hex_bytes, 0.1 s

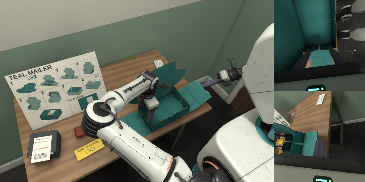R 416 821 705, -70 71 12, 69 63 35, 0. L 74 804 498, 1 100 1, 47 0 -88, 82. Base. Camera 890, 3 78 63, 100 -4 0

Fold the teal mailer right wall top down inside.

7F075C82084C801816AFF8008008008008008005FB800800800
